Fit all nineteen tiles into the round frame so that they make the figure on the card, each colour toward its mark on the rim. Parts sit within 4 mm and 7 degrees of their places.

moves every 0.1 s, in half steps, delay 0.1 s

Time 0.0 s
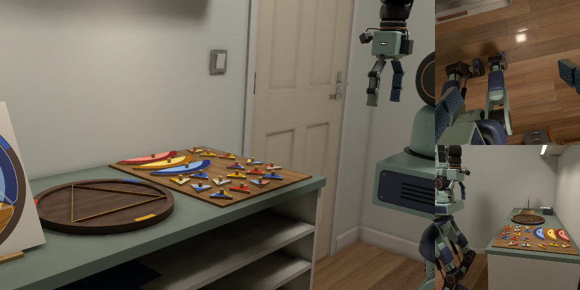C514 R608543555500600500566500576138e610430479

hold
B501501500
B503504500
B505509499
B508513499
B510517499
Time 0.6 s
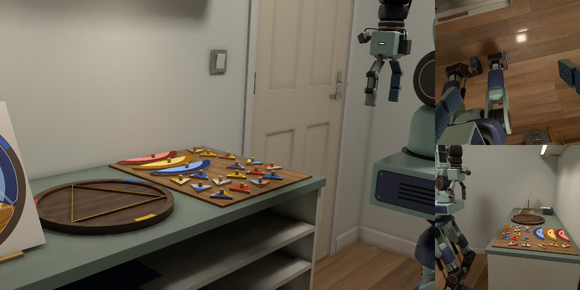C514 R605543554500600500566500575138e606430478

B512521498
B515525498
B517528498
B518531498
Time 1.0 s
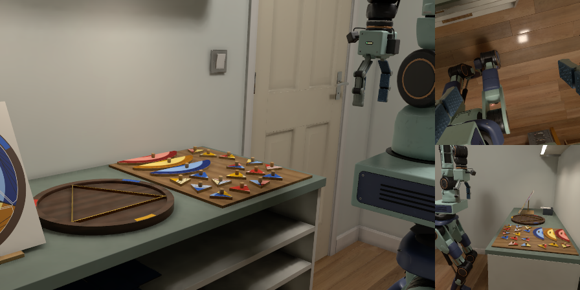C514 R597543551500600500566500575138e598430475

B520533498
B521535497
B522535497
B522536497
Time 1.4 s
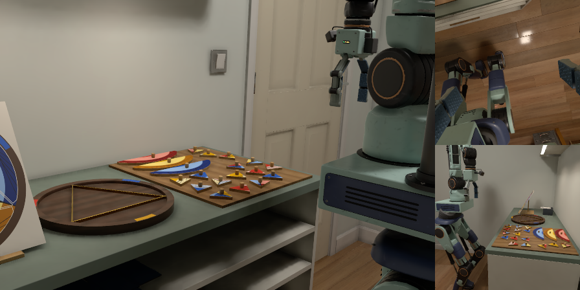C514 R581543546500600500567500575138e582430470

B522537497
B522537497
B522536498
B521535498
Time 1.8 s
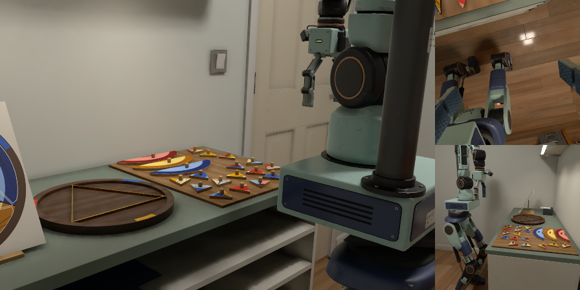C514 R561543540500600500567500574138e560430463

B520534497
B519532497
B517529498
B515525499
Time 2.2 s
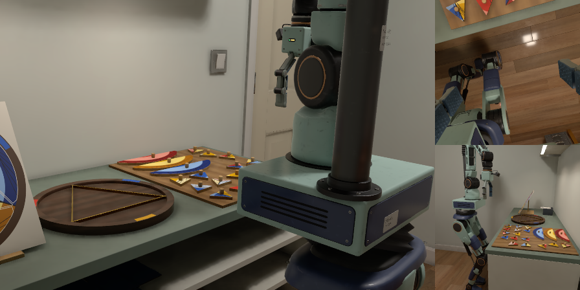C514 R547543535501600500568500574138e548430459

B514522499
B512519498
B509515498
B506510499
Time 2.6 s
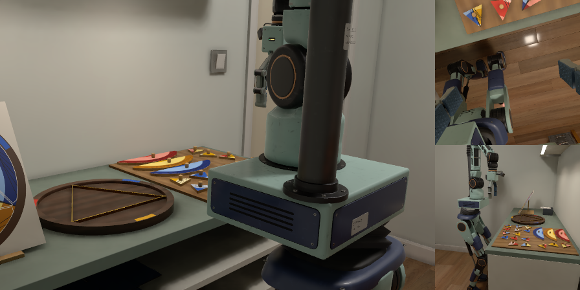C514 R536543532501600500568500573138e536430456

B504506500
hold
hold
hold
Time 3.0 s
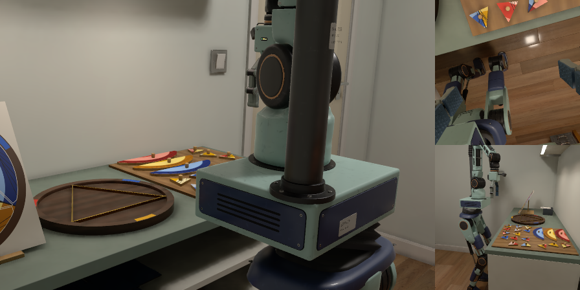C514 R533543531501600500568500573138e533430455

hold
hold
R491504511500504500460
R478512526500510500460
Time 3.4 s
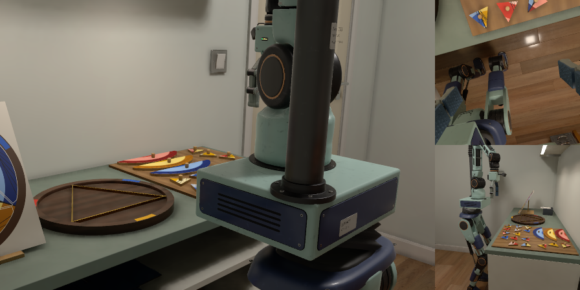C514 R533543531500600500568500573138e533430455

R460522548500522500460
R445528567500534500460
R433534578500542500460
R429536582501544501460
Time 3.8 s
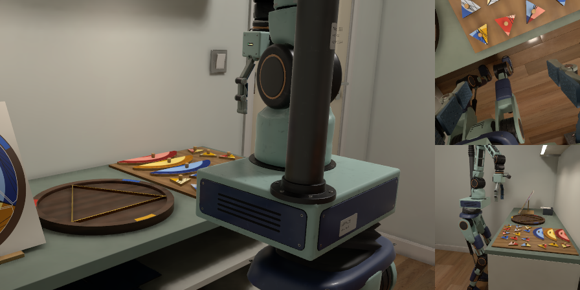C514 R523548543501600499582500558101e523433472

R430536583501546501460
R430536583501544501460
R430538583503544500460
R430536583503544500500
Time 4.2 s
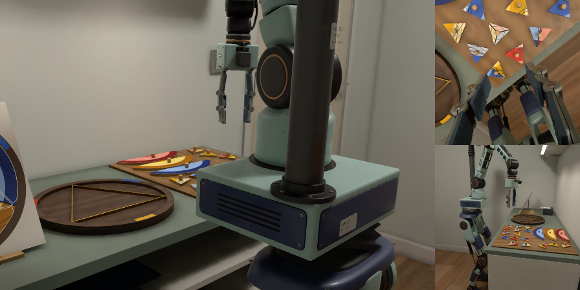C514 R508557562501600498596500527042e509442490

R430534583504546502500
R429536585503546503500
R429536585503546503500
R430538583503544500500
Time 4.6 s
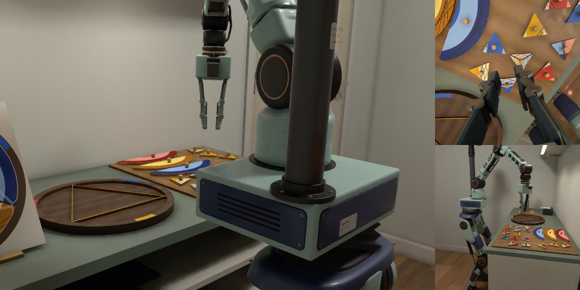C514 R493565580500600499600500492024e498457504

R433544581503542500500
R439550575501540501500
R454556559503530503500
R467556541504518502500
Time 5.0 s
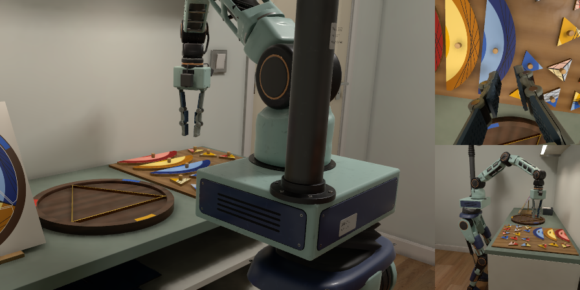C514 R479575597501600498593499462024e491478517

R484542521504510502500
R494528508
R500512503501500501500
hold
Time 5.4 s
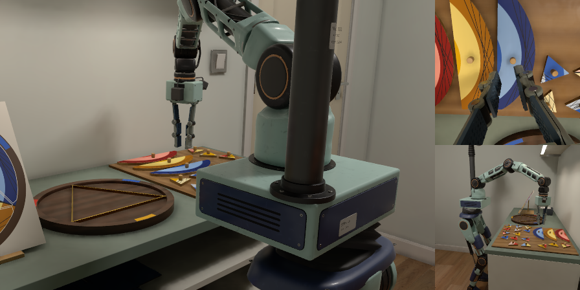C514 R476584601500600500590500456024e490483519

hold
hold
R507510499
R511522498
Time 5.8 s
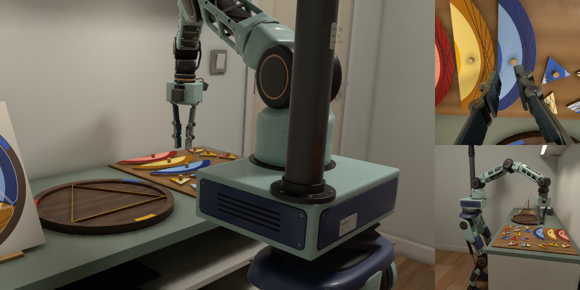C514 R476584601500600500590500457024e490483520

R514538498
R514548498
R511550498
R504538499
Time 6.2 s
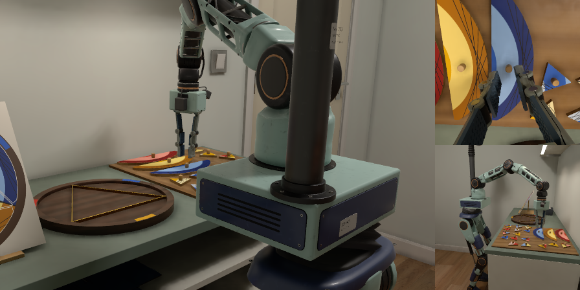C514 R479592601500600500590500457024e490486521

R500526500
R500516500
R500508500
hold
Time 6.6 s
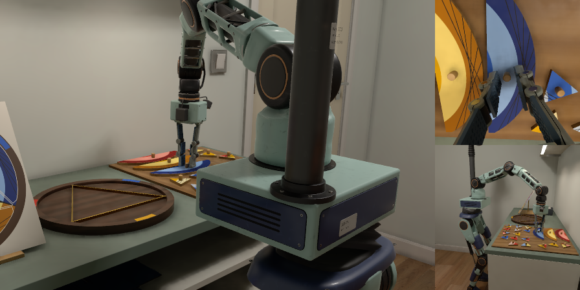C514 R479598601500600500590500457024e490489522

hold
R500500500500500500482
hold
hold
hold
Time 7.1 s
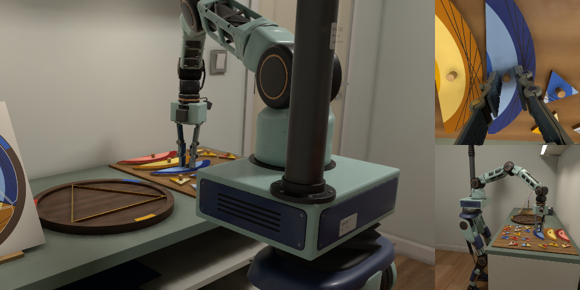C514 R479599600500600500590500457018e490489522

hold
hold
hold
hold
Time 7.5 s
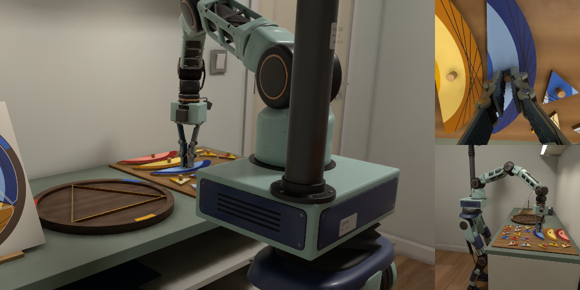C514 R479599600500600500590500457011e490489522

R500486500
R497470497
R487454480500490500500e487462474
R473448459500478500500
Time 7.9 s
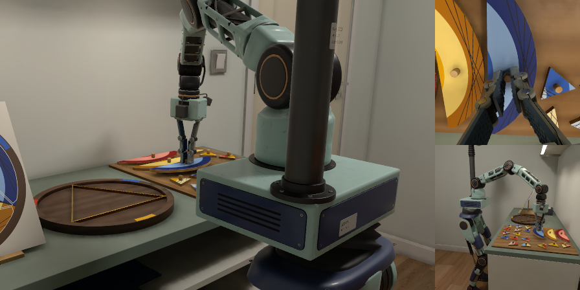C514 R478593599500600500591500459011e489484520

R460456442501458499500
R455476430499440499500
R457490433499432499500
R461496443499430499500
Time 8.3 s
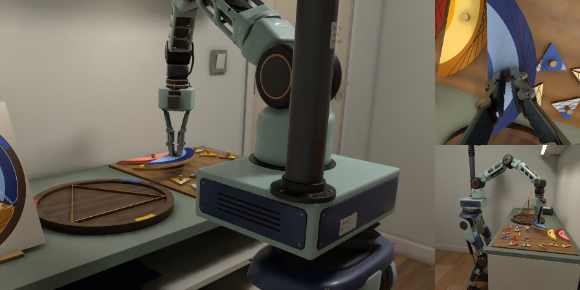C514 R470587587500600501600500493011e486474512

R465500448499430499500
R467500449499432499500
R467500449500430500500
R468498451500430500500
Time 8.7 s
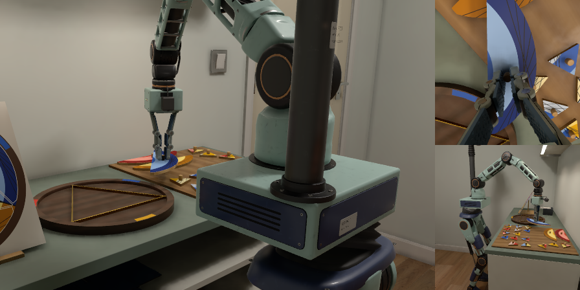C514 R462587575500600501589499545011e486468506

R468500451497432500500
R467500449497432500500
R465500448500430500500
R464500446500430500500
